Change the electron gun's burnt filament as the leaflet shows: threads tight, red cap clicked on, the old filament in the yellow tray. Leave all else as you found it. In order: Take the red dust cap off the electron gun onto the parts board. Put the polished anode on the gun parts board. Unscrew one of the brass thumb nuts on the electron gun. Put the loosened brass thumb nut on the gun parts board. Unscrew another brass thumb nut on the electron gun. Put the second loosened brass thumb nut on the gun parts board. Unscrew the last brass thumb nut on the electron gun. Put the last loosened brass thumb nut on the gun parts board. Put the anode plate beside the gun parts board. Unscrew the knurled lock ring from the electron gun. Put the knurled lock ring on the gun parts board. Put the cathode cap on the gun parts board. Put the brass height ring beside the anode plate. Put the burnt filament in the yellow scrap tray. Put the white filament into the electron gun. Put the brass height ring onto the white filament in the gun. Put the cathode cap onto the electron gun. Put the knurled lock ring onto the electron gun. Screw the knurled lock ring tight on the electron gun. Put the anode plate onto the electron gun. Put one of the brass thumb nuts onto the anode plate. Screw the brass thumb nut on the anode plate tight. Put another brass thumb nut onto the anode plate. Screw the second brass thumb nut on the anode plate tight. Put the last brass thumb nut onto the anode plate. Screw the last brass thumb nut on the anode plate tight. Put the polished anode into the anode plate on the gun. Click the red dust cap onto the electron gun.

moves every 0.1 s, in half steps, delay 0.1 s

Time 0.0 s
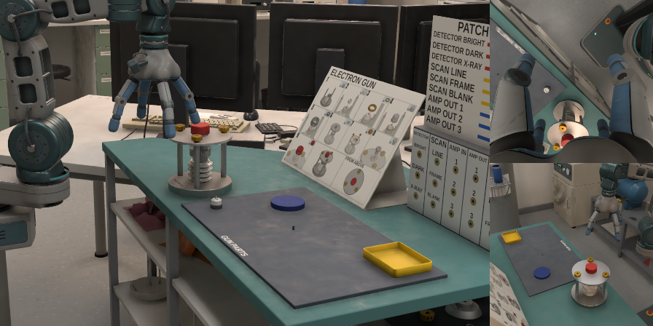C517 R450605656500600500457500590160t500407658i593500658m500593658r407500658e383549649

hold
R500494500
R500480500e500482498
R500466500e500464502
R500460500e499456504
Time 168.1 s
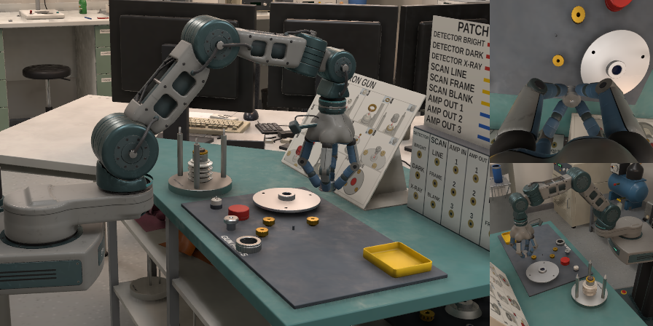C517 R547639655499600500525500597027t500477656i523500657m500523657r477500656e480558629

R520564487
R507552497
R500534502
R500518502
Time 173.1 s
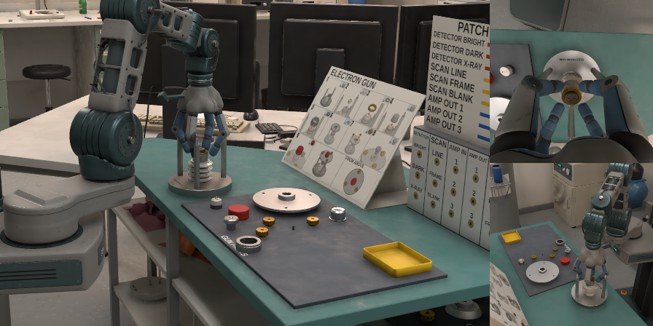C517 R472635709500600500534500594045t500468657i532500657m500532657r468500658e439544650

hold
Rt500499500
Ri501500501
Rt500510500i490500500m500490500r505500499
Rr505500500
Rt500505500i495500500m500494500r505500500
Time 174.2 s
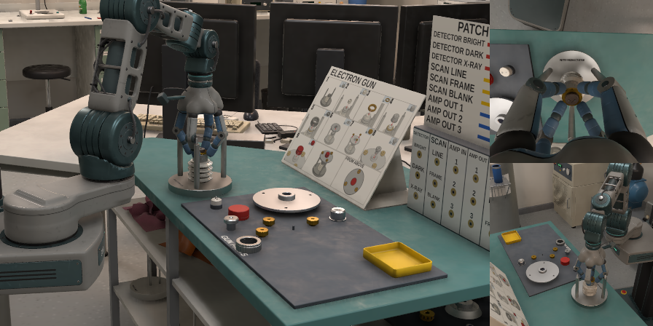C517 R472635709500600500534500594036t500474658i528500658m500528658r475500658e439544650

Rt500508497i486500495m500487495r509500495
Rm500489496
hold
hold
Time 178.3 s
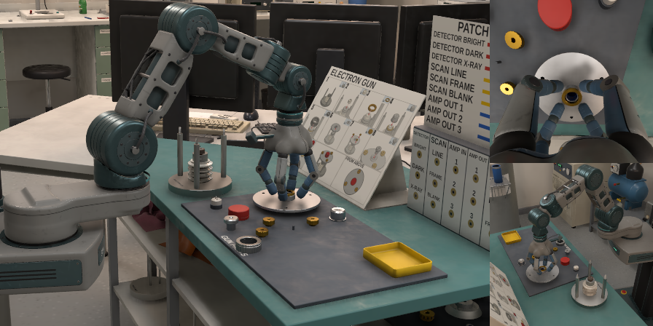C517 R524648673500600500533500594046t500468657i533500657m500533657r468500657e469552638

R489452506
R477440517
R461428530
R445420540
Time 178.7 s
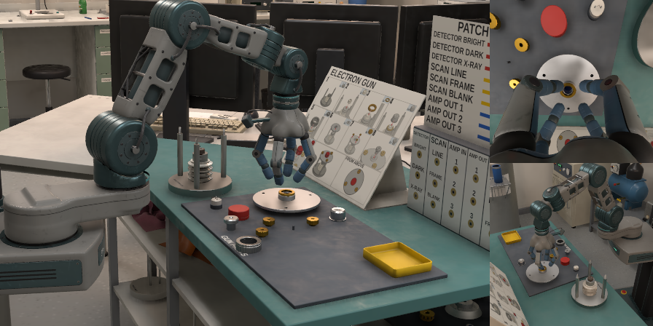C517 R521638675500600500533500594046t500468657i533500657m500533657r468500657e465550636

R436416546
R429420551
R420436556
R411454562
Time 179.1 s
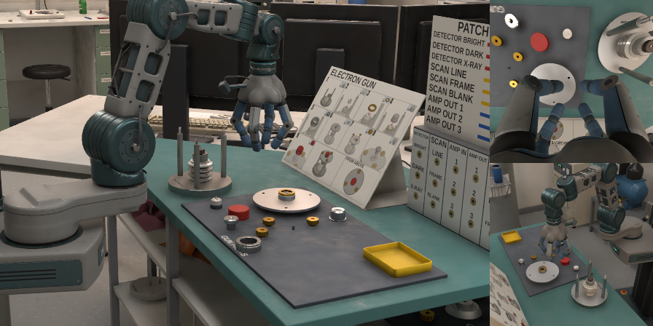C517 R507621685501600500533499594046t500468657i533500657m500533657r468500657e454545637

R404476567
R404492569500502502500
R408498566e454496531
R413500561e459498530
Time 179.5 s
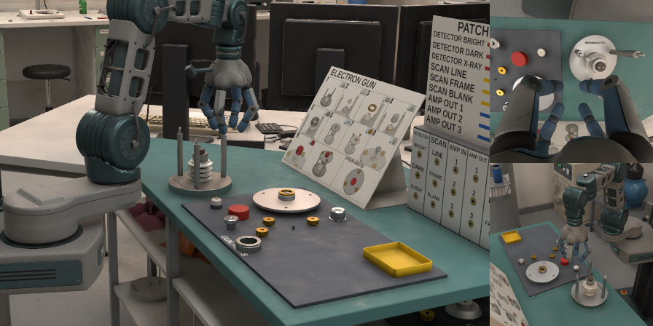C517 R487616699500600500534500594046t500468657i533500657m500533657r468500657e444543641

R427500551500500500500
R445500538
R470500521
hold
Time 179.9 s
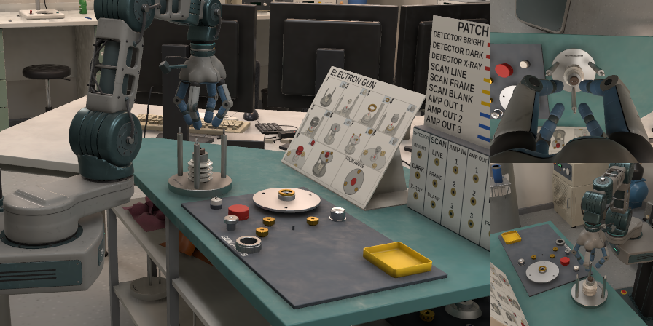C517 R473616708500600500534500594046t500468657i533500657m500533657r468500657e437543646

R500500500
hold
R500500500
R500508500t500504500i495500500m500496500r504500500
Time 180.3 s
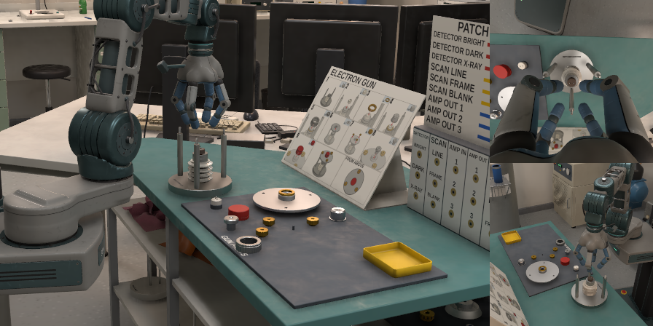C517 R472616709500600500534500594046t500468657i533500657m500533657r468500657e436543647

R500524500
R500544498t500504500i495500500m500496500
R500560498t500504500i495500500m500496500r504500500
R500560498m500496500
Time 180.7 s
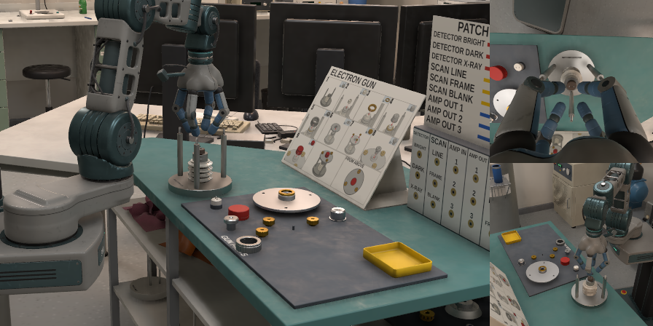C517 R472623709500600500534500594038t500472657i528500657m500529657r471500657e437543647

R500550500t500501499i497500499m500498499
R500536500t500504498i492500497m500493497r507500498
R500524500t500501500i497500499m500498500r501500500
R500512500t500504499i493500498m500493498r506500498
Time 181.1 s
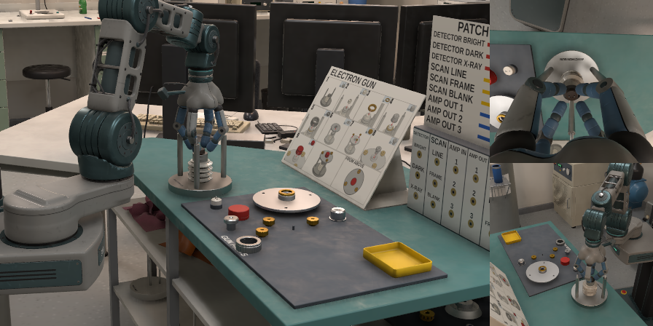C517 R472633709500600500534500594029t500475656i522500656m500524656r476500656e438544649

Rt500507498i490500496m500490496r510500496
Rt500508497i488500495m500488495r512500495
Rt500497502i506500502m500505503r496500502
Rt500494503i508500503m500508504r493500503
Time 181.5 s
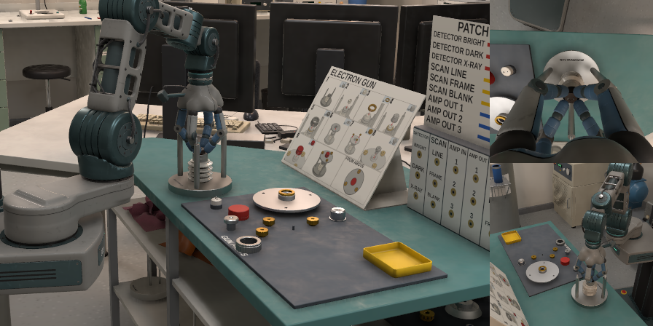C517 R472634709500600500534500594019t500480655i518500655m500519654r480500655e438544650

Rt500493503i509500503m500509504r493500503
Rt500502501i499500502m500498502r501500502
Rt500505500i496500500m500495500r504500500
Rt500506500i494500500m500493499r506500500
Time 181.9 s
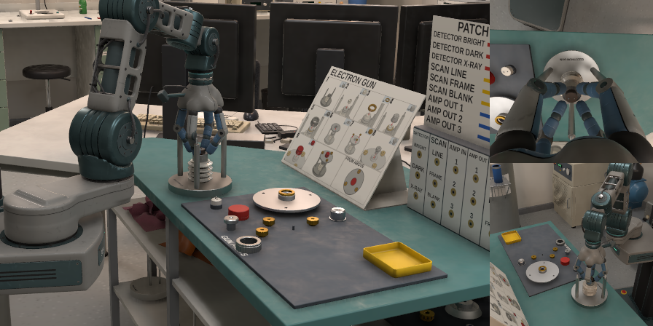C517 R472634709500600500534500594029t500476658i525500658m500524659r476500658e438544650

Rt500506500i493500500m500493499r506500500
Rt500505500i494500500r505500500
Rt500503498i495500498m500495498r504500498
Rt500508495i488500493m500487493r512500493
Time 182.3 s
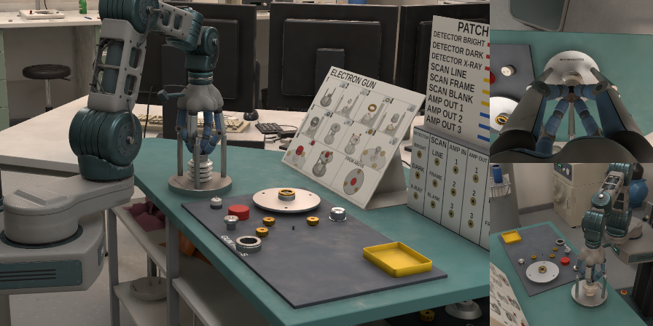C517 R472633709500600500534500594020t500481659i520500659m500520659r480500659e438544650

Rt500513492i481500488m500480488r519500489
Rt500514493i480500488m500479488r520500489
Ri479500488m500479488
R500492500
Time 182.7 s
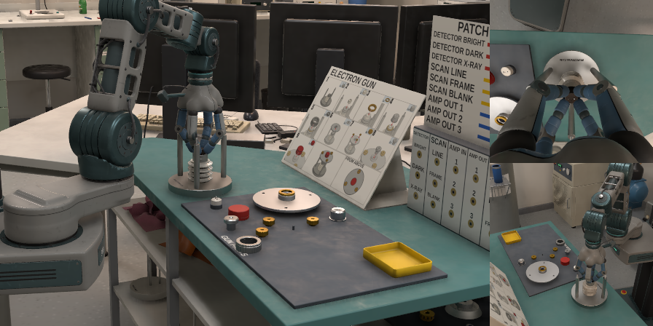C517 R472634709500600500534500594018t500482657i519500657m500519657r482500657e438544650

R500482500
R500464498
R500448498
R503426496
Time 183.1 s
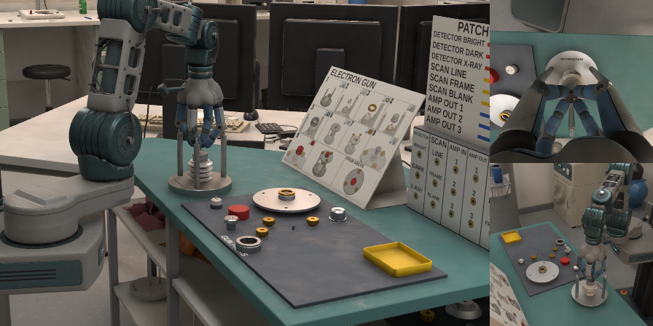C517 R472628709500600500534500594018t500482657i519500657m500518657r482500657e438544649

R510416489
R537438457
R566470422
R583492402
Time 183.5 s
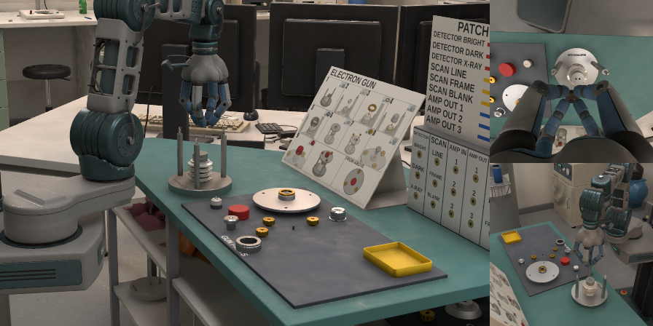C517 R477614703500600500534500594018t500482657i519500657m500518657r482500657e437543644

R583500400
R581506404
R581512404
R581518402
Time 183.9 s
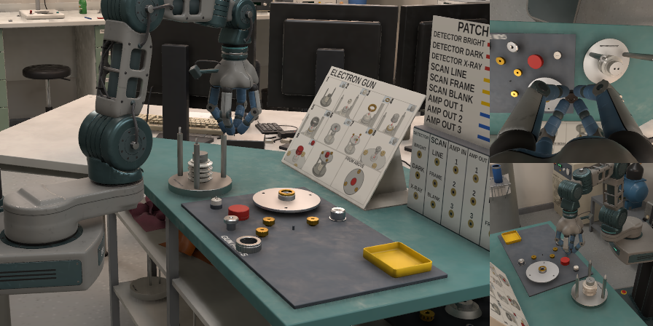C517 R495615682500600500534500594018t500482657i519500657m500518657r482500657e442542633

R581522404
R580524406
R580526406
R580528406
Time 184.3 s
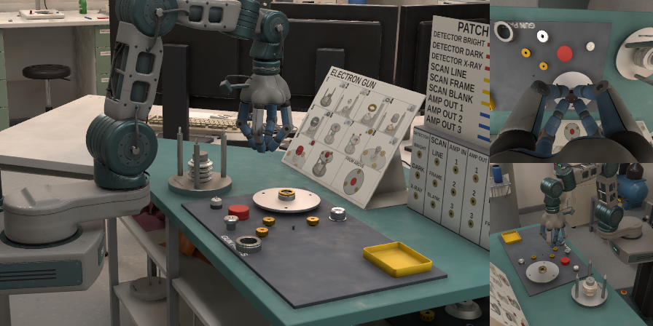C517 R512619662500600500534500594018t500482657i519500657m500518657r482500657e450542626

R579528403
R579528403
R578526405
R580526406
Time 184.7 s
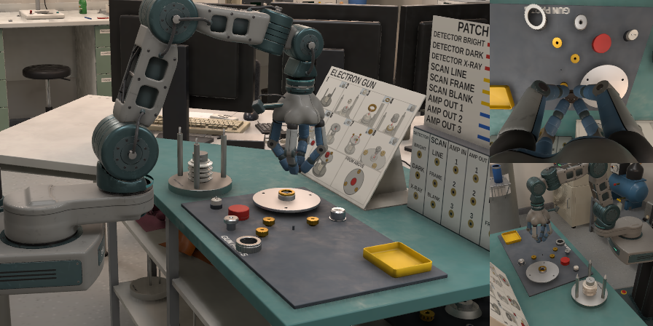C517 R529625642499600500534500594018t500482657i519500657m500518657r482500657e461544619

R580528406
R580528406
R578528405500502498500
R578528405
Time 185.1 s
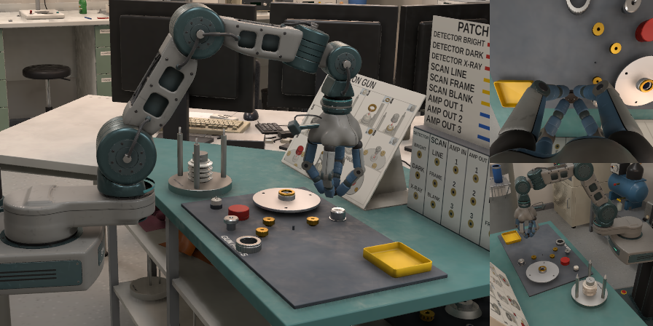C517 R546631622499600500534500594018t500482657i519500657m500518657r482500657e475550612

R578528405
R576526409
R570524418
R560520433
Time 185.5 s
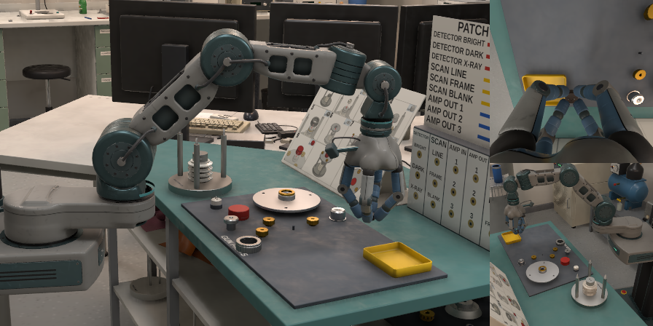C517 R562637603499600500534500594018t500482657i519500657m500518657r482500657e489561602

R545516449
R525508472
R510502491
hold
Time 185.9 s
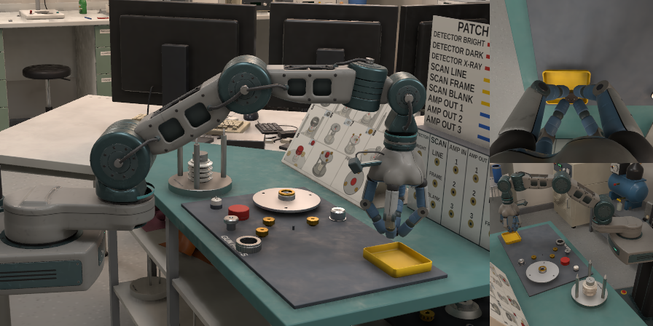C517 R570640593500600501534500594018t500482657i519500657m500518657r482500657e498572596

hold
hold
R502522500
R504544503500502500500
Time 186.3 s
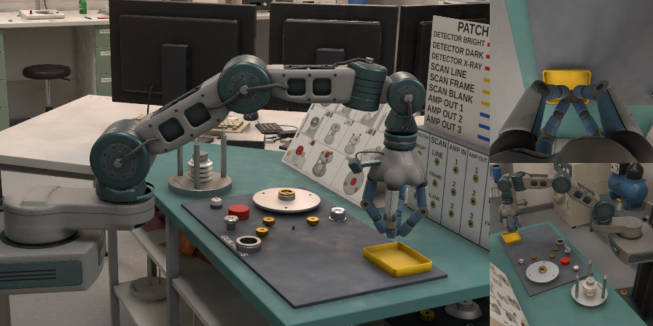C517 R570640593500600500534500594018t500482657i519500657m500518657r482500657e498572596

R502554502
R500548500
R500532500
R500518500
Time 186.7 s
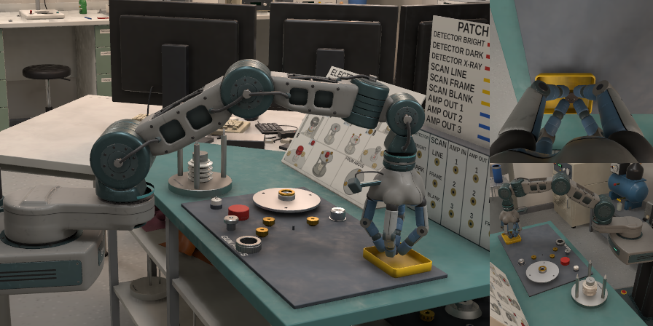C517 R570650594500600500535500594018t500482657i519500657m500518657r482500657e499574596

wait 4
Rt500510495i484500492m500484491r515500492
R500500500t500503499i495500498m500494498r505500498
R500500500500498500500t500499500i501500500m500501500r499500500
Rt500497500i503500500m500503500r497500500
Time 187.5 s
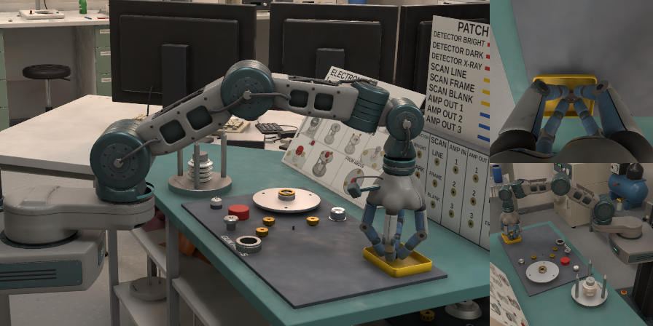C517 R570652594500600500535500594019t500481657i519500657m500519657r481500657e499574596

Rt500495500i505500500m500505500r495500500
hold
Rm500503500
hold
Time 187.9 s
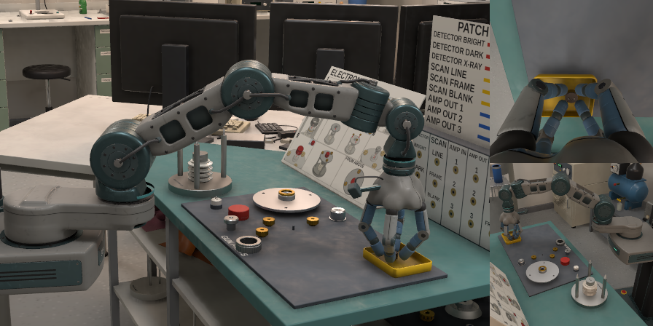C517 R570652594500600500534500594028t500477657i523500658m500523658r477500657e499574596

R500492500r499500500
R500478500
R495462505t500499500
R484450512
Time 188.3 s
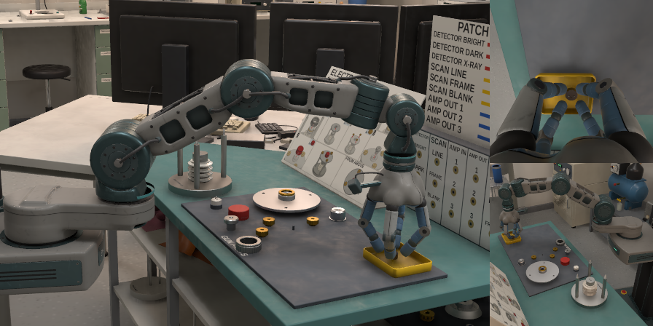C517 R570649594500600500535500594030t500476657i525500658m500524658r475500657e499574596

R462454532
R434472556
R415488573
R406494580
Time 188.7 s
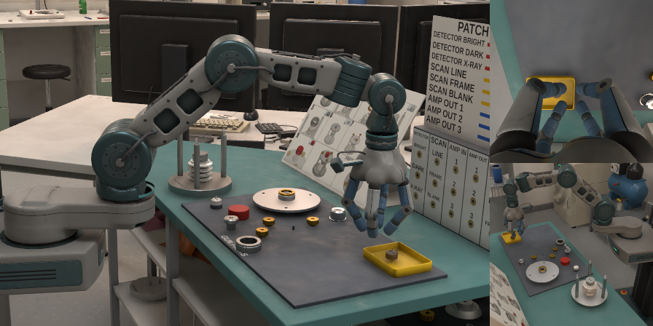C517 R560641602501600500534499594031t500475657i525500658m500524658r475500657e491563600

R404496581
R402496581
R402496581e426460545
R402498581e428466543
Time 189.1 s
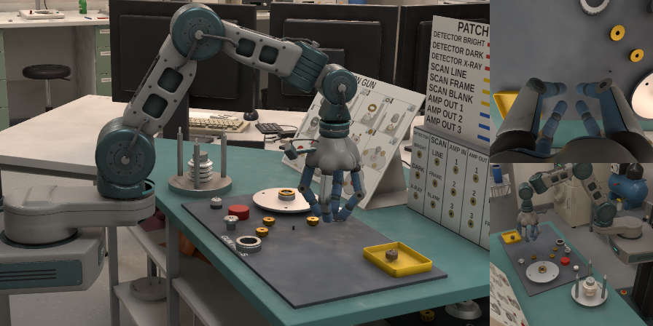C517 R540640619501600500534499594031t500475657i525500658m500524658r475500657e475550608

R404498581
R404498579
R404498581
R403498583
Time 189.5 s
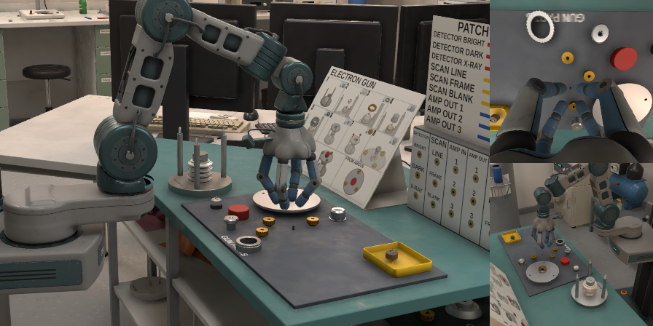C517 R520640636501600500535499594031t500475657i525500658m500524658r475500657e459543616

R404496581
R404496579500500502500
R406498578
R413498575
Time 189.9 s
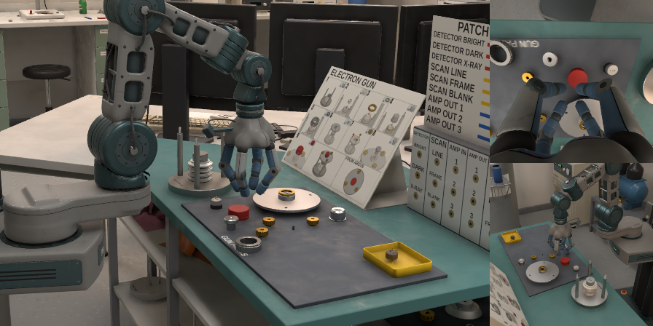C517 R499639653501600500535500594031t500475657i525500658m500524658r475500657e445541621

R425498565
R437498552
R456498535
R481498517
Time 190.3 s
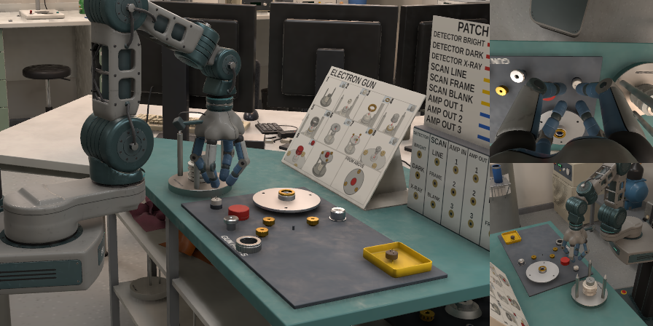C517 R484639666501600500535500594031t500475657i525500658m500525658r475500657e436540624

hold
hold
hold
R502522502500504500500
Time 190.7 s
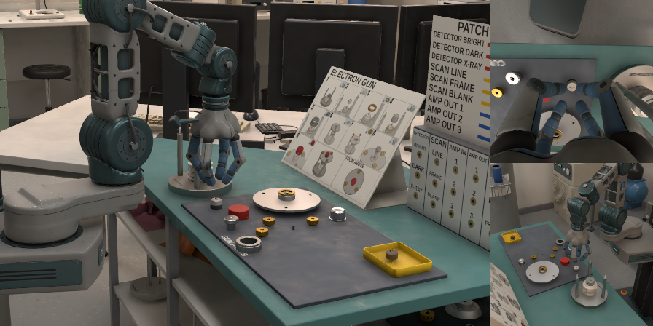C517 R483639667500600500535500594031t500475657i525500658m500525658r475500657e435540624

R505544505500508500500
R504554503
R502550500
R500536498
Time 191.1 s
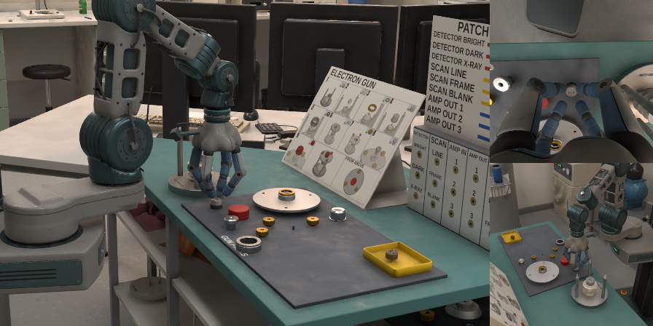C517 R483648668500600500538500593031t500475657i525500658m500525658r475500657e439541628

R500522500
R500510500
hold
hold
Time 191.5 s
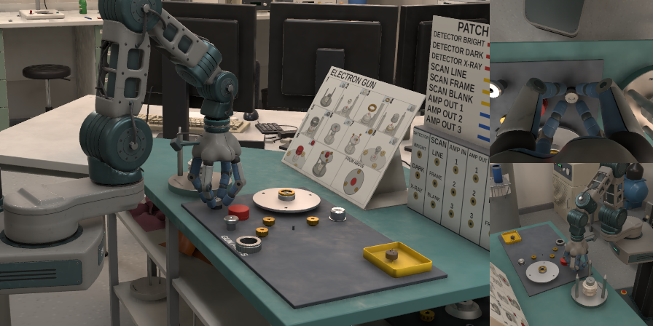C517 R483652668500600500538500593031t500475657i525500658m500525658r475500657e441541631

Rt500505500i495500500m500494500r505500500
hold
Rt500505500i495500500r505500500
Rt500505500i494500500m500494500r505500500
Rt500501500i499500500m500499500r505500500
Rt500505498i492500496m500491496r507500497
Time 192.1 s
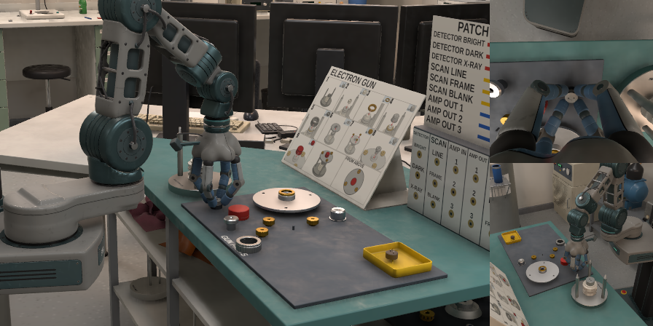C517 R483652668500600500538500593021t500480658i520500658m500520659r480500658e441541631

Rt500510494i484500491m500483491r515500492
hold
hold
hold
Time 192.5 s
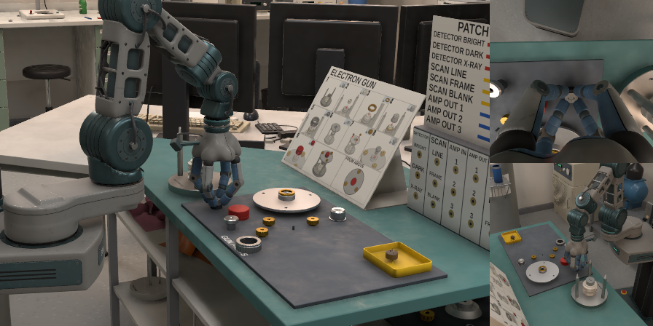C517 R483652668500600500538500593018t500481657i519500657m500518658r481500657e441541631

hold
R500492500
R500482500
R500466500
R498450500
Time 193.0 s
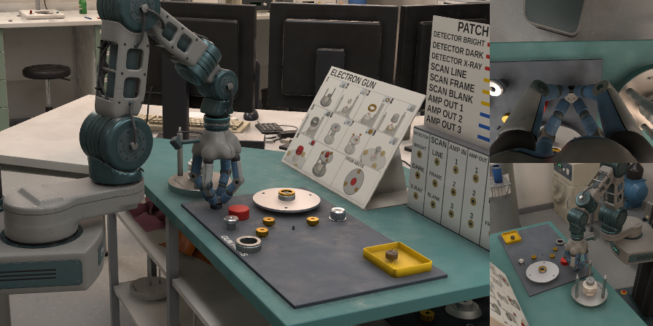C517 R483650668500600500538500593018t500481657i519500657m500518658r481500657e440541630

R500428502500498500500i485500492m500483491r515500492
R499412506t500510496i483500491m500481490r517500491
R498396512t500512494i480500489m500479488r519500489
R494390521500498502500r520500489
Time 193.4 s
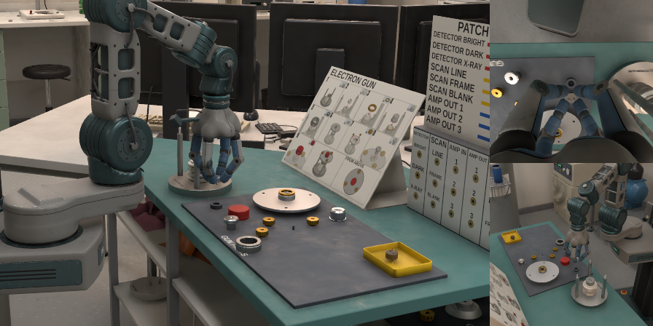C517 R483636668501600500537499593018t500481657i519500657m500518658r482500657e434540624

R488404547m500479488
R479428576498498502500
R473460603
R469486615500498500500
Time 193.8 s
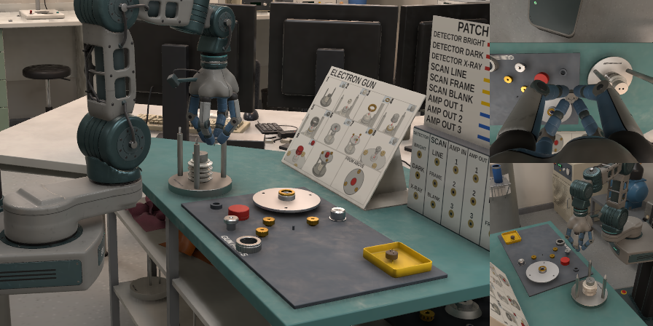C517 R481616677500600500536500593018t500481657i519500657m500518657r482500657e431540625

R472500611
R473502601500498500500
R478502584500496500500
R481500564
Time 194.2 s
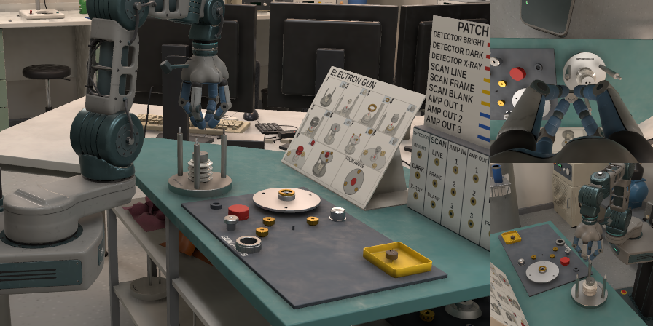C517 R475614700500600499535501594018t500481657i519500657m500518657r482500657e435542641

R490500535
Rt500510496i483500491m500482490r517500491
Rt500508497i486500493m500485492r513500493
R500500500502500500500
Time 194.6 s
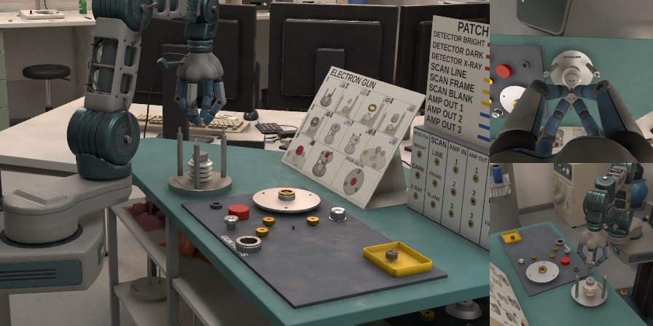C517 R472615709500600499534501594018t500481657i519500657m500518657r482500657e435543647

hold
hold
hold
R502522500500502500500
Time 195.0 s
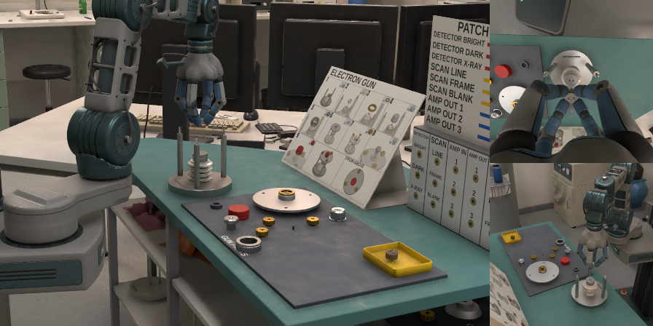C517 R472615709500600500534500594018t500481657i519500657m500518657r481500657e435543647

R502546500500504500500
R502560500
R500562500t500510495i484500491m500483490r516500491
R498550500t500511494i482500490m500481489r518500490
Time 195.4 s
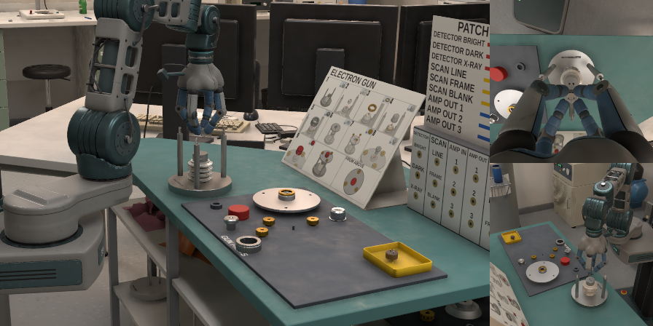C517 R472623709500600500535500594018t500481657i519500657m500518657r481500657e436543648

R500536500t500512494i480500489m500479488r520500489
R500522500
R500516498
R500512500
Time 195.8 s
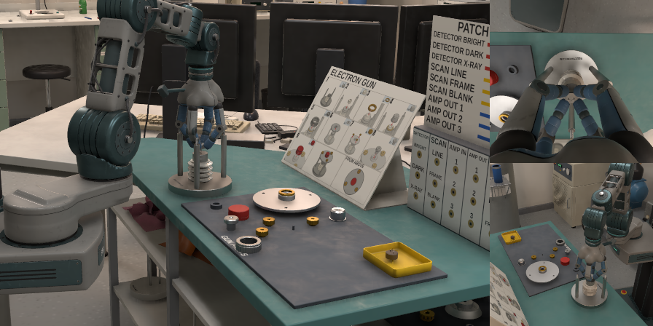C517 R472631709500600500535500594018t500481657i519500657m500518657r482500657e438544650

R500510500
R500506498
R500502498
R500500500
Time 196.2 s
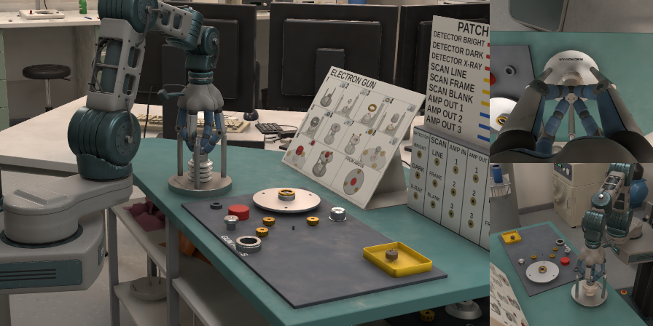C517 R472633709500600500535500594018t500481657i519500657m500518657r482500657e438544650

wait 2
Rt500506497i490500495m500489495r510500495
Rt500499500i499500500m500499500r500500501
Rt500498500i502500500m500502500r498500500
Rt500496500i504500500m500504500r496500500
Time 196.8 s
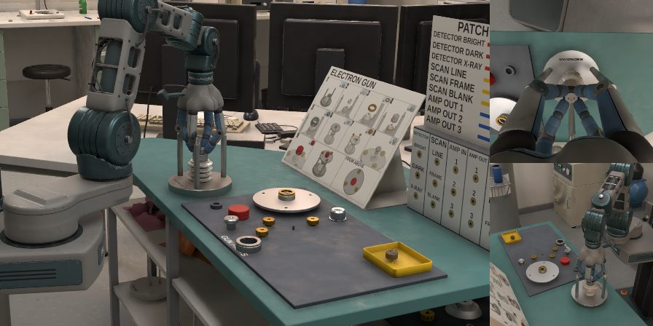C517 R472633709500600500535500594020t500480657i520500657m500519658r480500658e438544650

hold
hold
Ri502500500m500503500r498500500
R500492500t500492500i509500500m500510500r491500500
R500478500t500491501i509500500r491500500
